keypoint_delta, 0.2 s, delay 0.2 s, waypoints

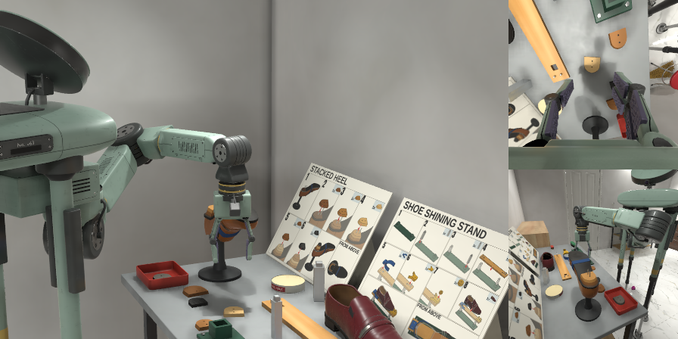R -53 581 1795, -1 100 1, -99 -1 -11, 66. Camera 731, 0 21 98, 100 0 0

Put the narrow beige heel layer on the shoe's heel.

R502569497501499496501500504
